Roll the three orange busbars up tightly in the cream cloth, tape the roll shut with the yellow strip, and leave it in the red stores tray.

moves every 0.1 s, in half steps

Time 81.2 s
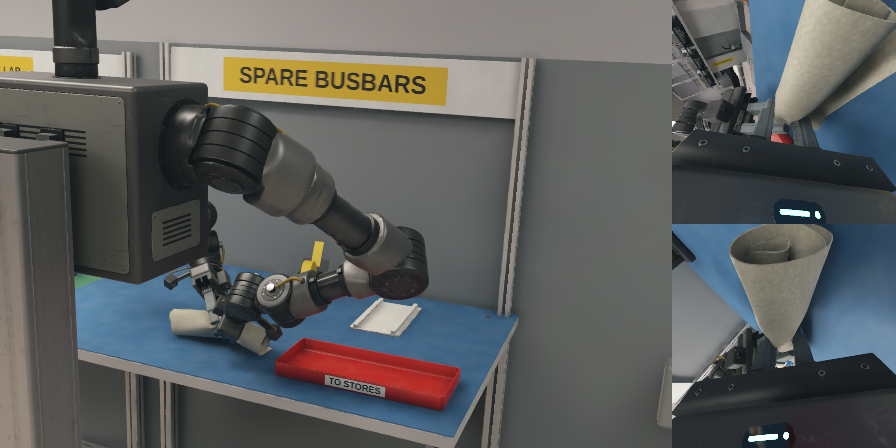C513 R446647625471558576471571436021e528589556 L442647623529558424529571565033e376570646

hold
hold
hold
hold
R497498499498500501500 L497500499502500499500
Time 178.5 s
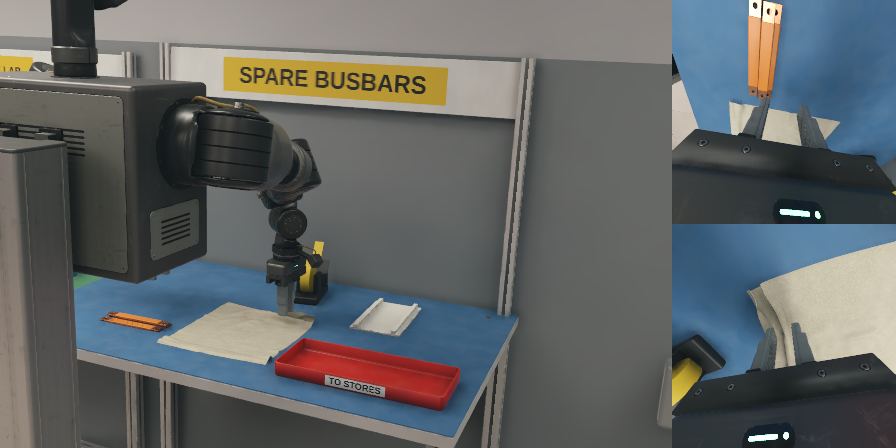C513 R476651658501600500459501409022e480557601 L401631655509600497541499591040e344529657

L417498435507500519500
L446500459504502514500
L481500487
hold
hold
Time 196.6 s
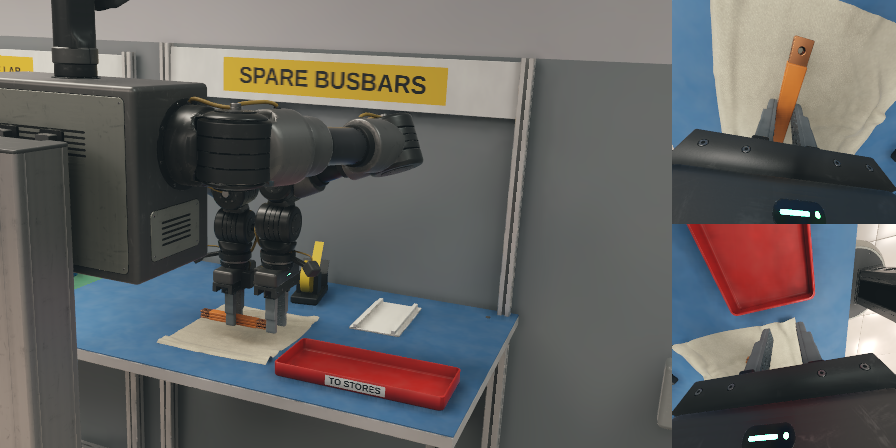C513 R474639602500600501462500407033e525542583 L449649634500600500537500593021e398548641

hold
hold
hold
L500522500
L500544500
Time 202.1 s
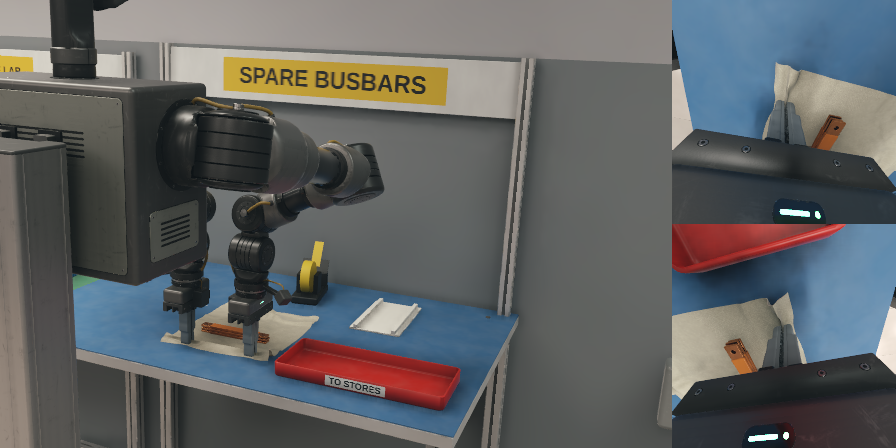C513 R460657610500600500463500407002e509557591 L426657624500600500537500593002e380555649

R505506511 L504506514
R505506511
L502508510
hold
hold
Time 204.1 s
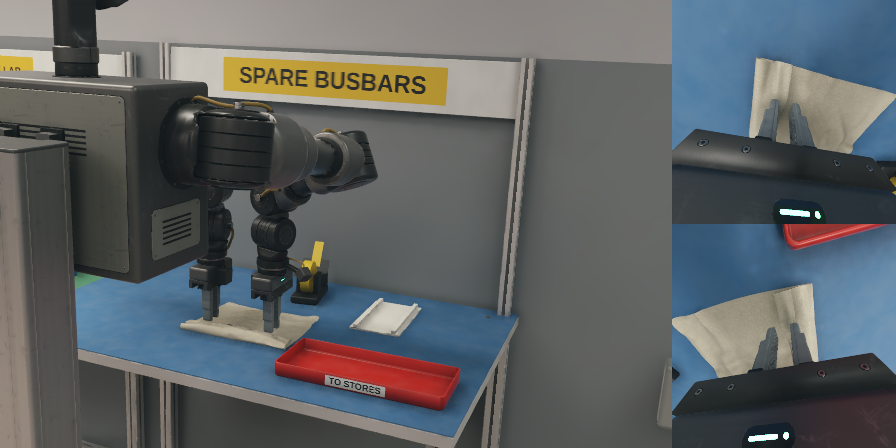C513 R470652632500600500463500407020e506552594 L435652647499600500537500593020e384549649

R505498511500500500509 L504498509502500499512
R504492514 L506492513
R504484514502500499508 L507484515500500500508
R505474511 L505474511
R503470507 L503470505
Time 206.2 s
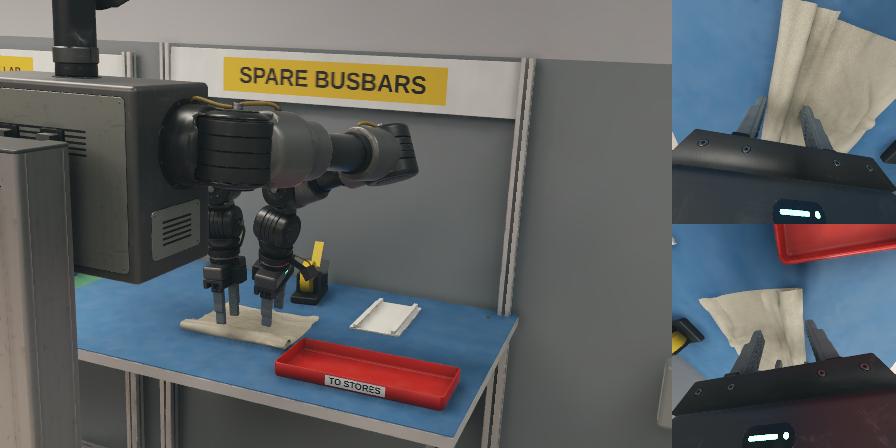C513 R470641625495596527470525408058e525548582 L446648637507600497537500593048e388550646

R466504478562482511500 L507530490
R473502479553486509500 L501528497
R481500482541488508500 L502522499
R483500486536490507500 L500520500
R483500486538490507500e512610389 L498516501
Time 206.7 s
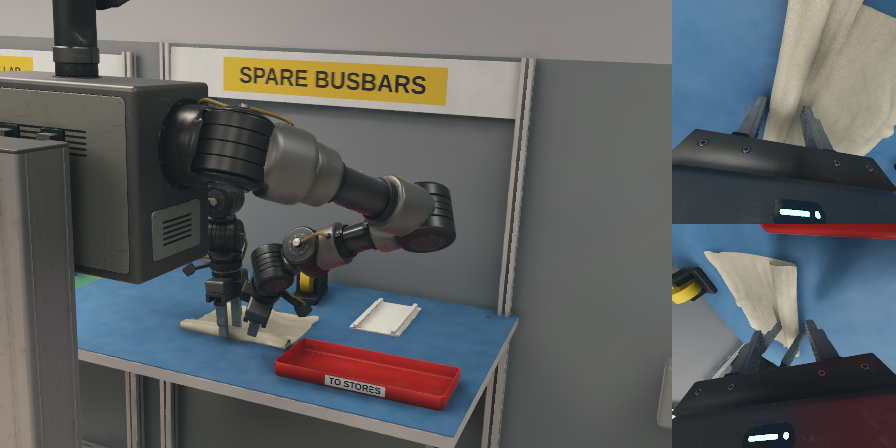C513 R462642619480570568478565427058e539571556 L447655635508600497537500593048e389555645

R482500484542488505500e495614388
R484500483545488506500
R490500487539492504500 L499500498500500500460
R495500494522496501500 L500500500500500500460
L499500503500500500460
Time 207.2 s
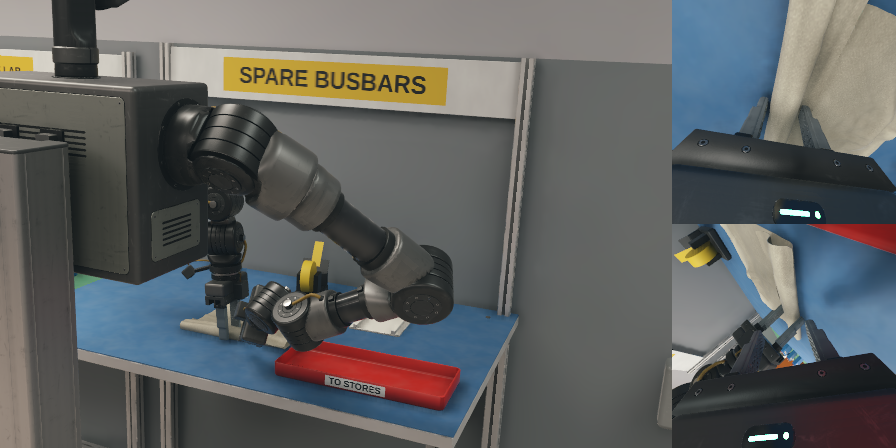C513 R458641615472547584480583447058e536592536 L447656634508600497537500593044e389556644

L499500503500500500463
hold
R500500500
hold
hold
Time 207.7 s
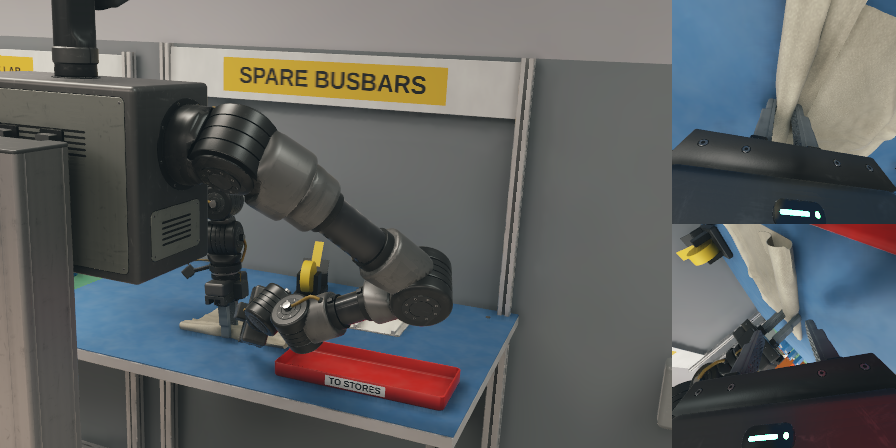C513 R458641616472545585480584449058e536592536 L447656634508600497537500593023e389556644

hold
L497496499
L496492495e497488503
L495482489494500501500
L492474484486500504500
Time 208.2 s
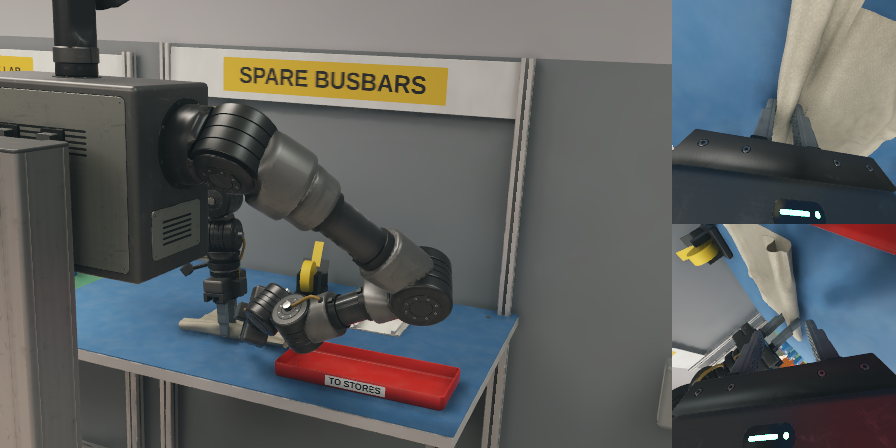C513 R459641616472545585480584449058e536592536 L446655633508600495537502593023e389554645

L490468483476500509500
L488468484466500513500
L489474485463500515500
R498500501 L491480486461500516500
R492502506 L495484489463500515500
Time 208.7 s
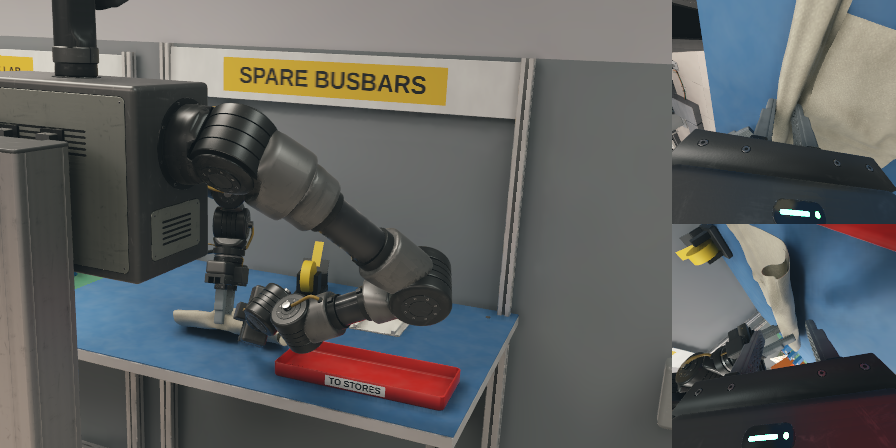C513 R458641616472545585480584449058e536592536 L443647629494592462534537586023e393553643

R484504512 L497488493465500514500
R473508523 L497494495474500510500
R469512532 L501496497483500506500
R467516539 L500496500
R469518543e469510543 L500496500498500501500
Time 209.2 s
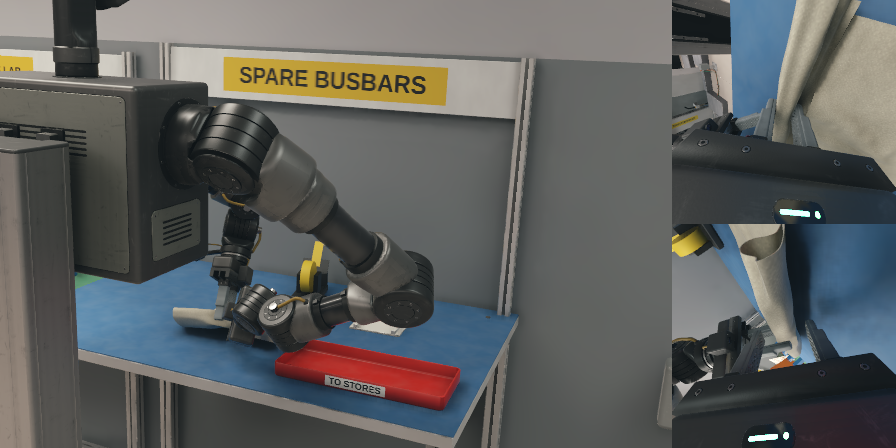C513 R451645624472545585480584449058e530596543 L443646628488584446531554578023e405556634

R477516537e476506538 L498498501
R485512525e482504524
R492506512
R499500503500500500460
R502500499500500500460
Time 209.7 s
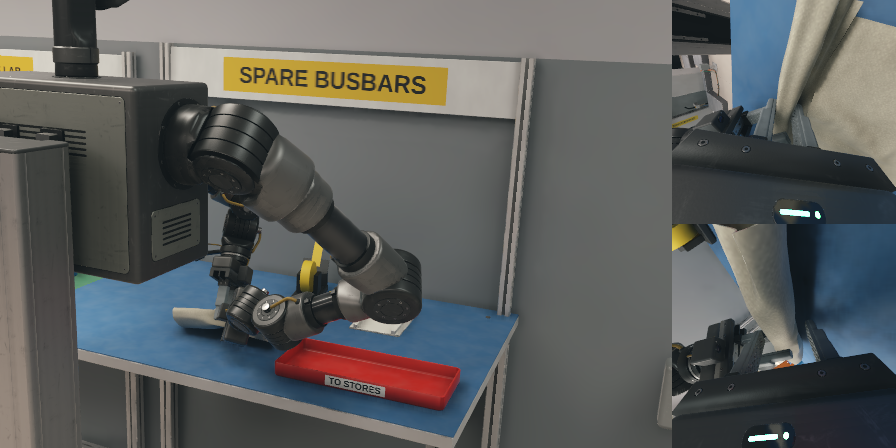C513 R448647629472545585480584449054e526597549 L443646628488584446531554578023e405556634

R500500500500500500460
R500500500500500500460
R499498498500500500468
R499500498
hold
hold
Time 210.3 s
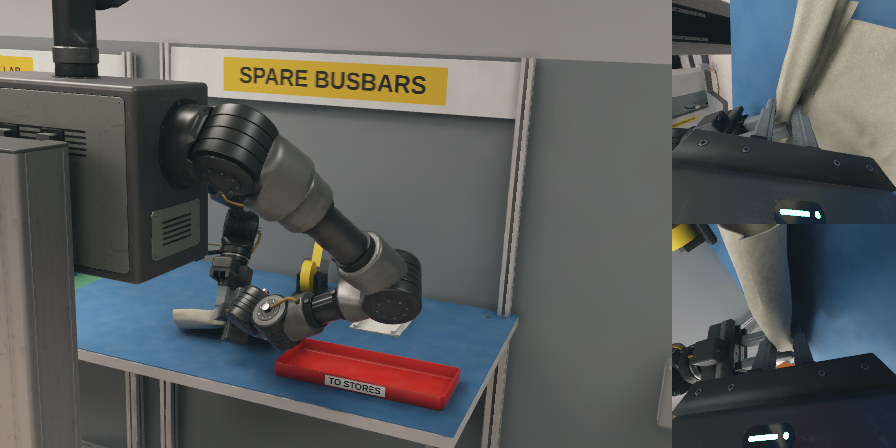C513 R448647629472545585480584449020e526597549 L443646628488584446531554578023e405556634

hold
hold
L500498500500500500539
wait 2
L500498500
hold
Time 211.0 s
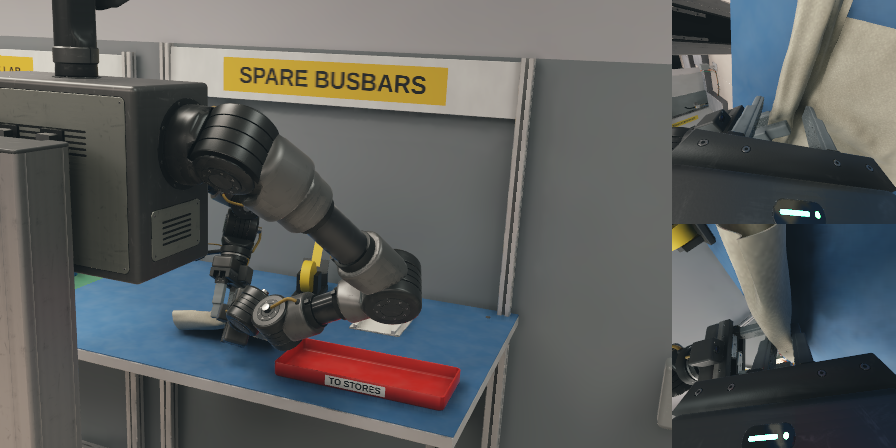C513 R448647629472545584480583449020e526597549 L443646628488584446531554578062e405556634

hold
R500496500498500501500 L497502499501498497500
R499498498489500505500 L496508495503492483500e427502556
R497500499480500509500 L498508496505486469500e371512579
R494500501471500513500 L500504500509482458500e347528575
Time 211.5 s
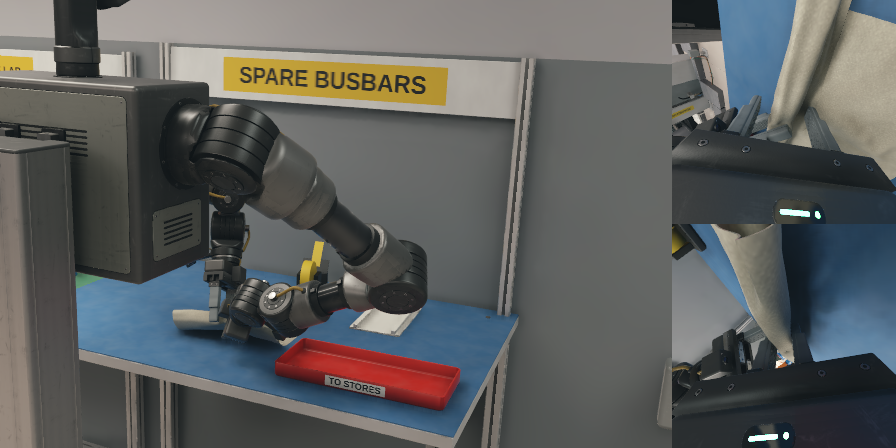C513 R448648629469554579477576439020e528593551 L443648627505586449533547582062e391557643

R493500499459500517500 L501504502519484451500e344548554
R498500496450500521500 L503502503527486448500
R499502494439500526500e505422564 L505500502535488446500e357554515
R499504489426502530500 L503500503546494446500
R499502489414502533500 L502500504558498449500
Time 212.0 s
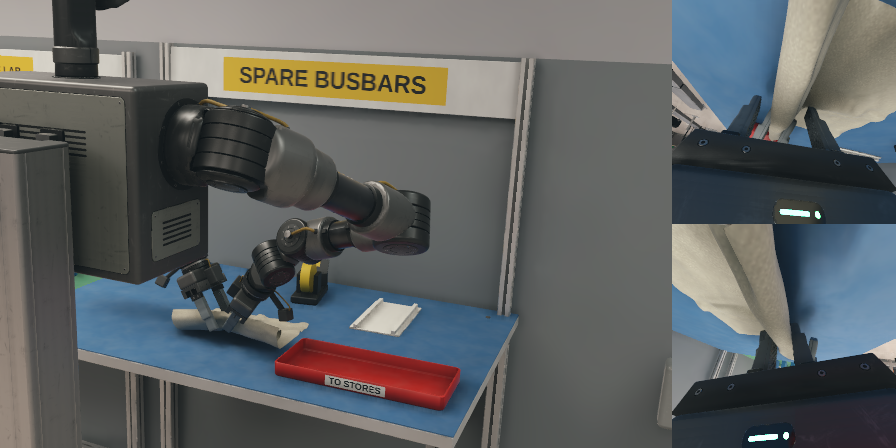C513 R447648628453580538465522409020e530574567 L444648629550584480538499593062e353570651

R498502490406502535500e456454571 L504498505568500456500
R498498490406502535500e438470571 L505498502570500465500
R498498490418504531500e426490563 L505498502563498473500
R495496489429504528500e413498564 L504498500555498477500
R496494495443502524500e402498560 L503496501546500481500
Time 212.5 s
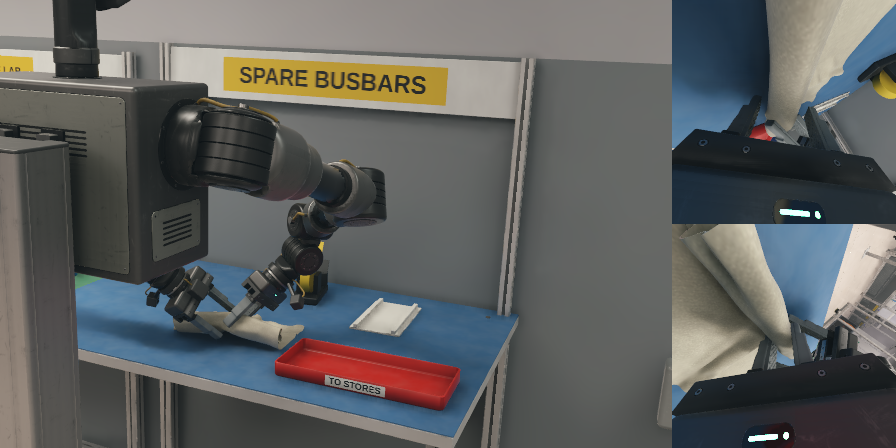C513 R447647626429567476470442425020e512567586 L446647630572565524530440575062e338585643

R497496497457502517500 L498498501537500485460
R497498499476500511500 L498500501523498492460
R498498501 L499502498510498498460
L503502497502500499460
L503500497500500500490
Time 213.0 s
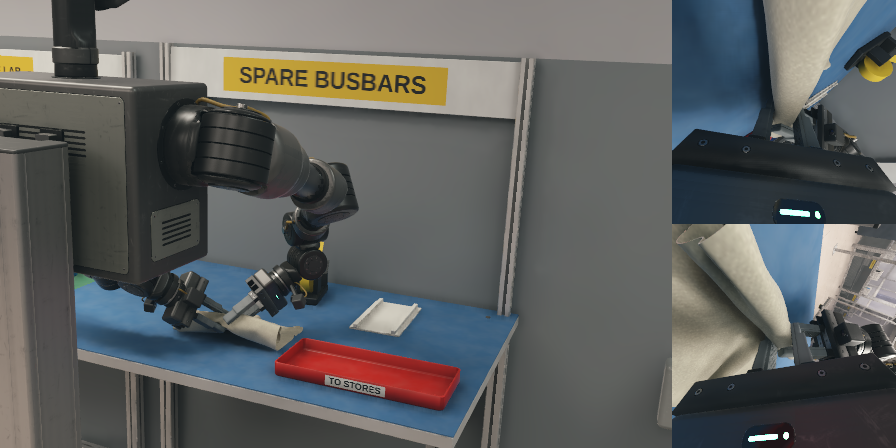C513 R447647626425558467474429434020e498567593 L446647630575558533526430566024e335593638

L500498500502500499490
L500498500502500499490
L498500501500500500490
L500498500499500498490
L502498499500500500490
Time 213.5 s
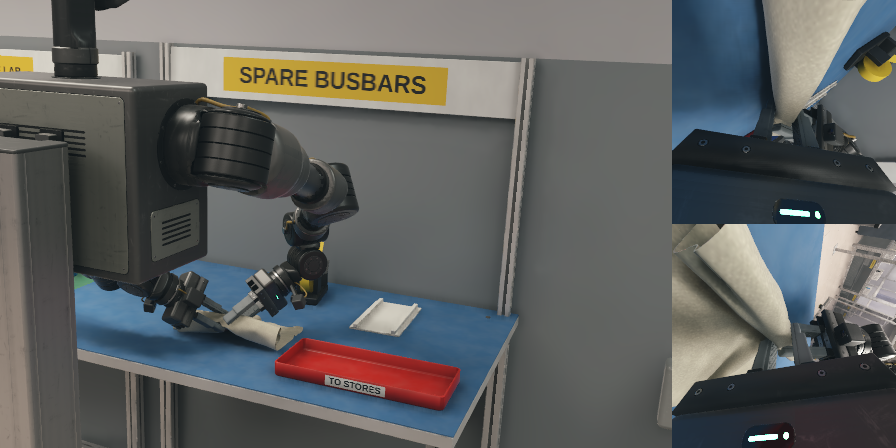C513 R446647626425558467474429434020e498567593 L445647630575558533526429566023e335593638

L502500499500500500490
hold
hold
R499498498498500501540
R499498498498500501540 L500498500
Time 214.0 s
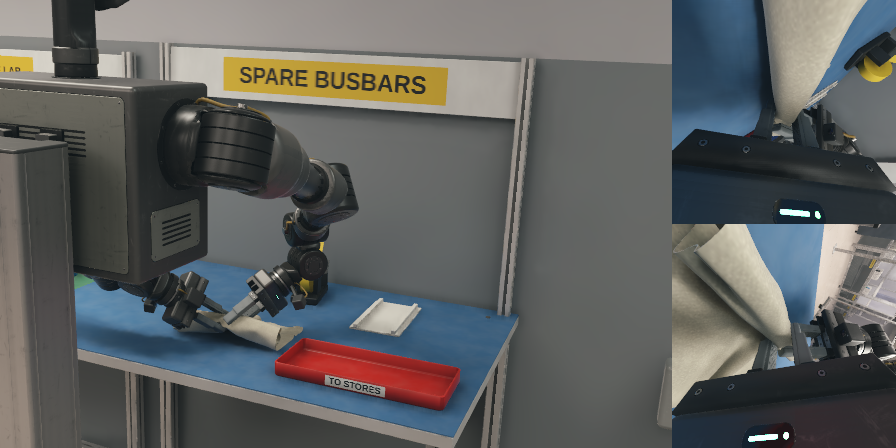C513 R447647626425558467474429435021e498567593 L445648630575558533526430566023e335593638

R499498498500500500540
R499500498500500500534
hold
hold
R500500500502500499500
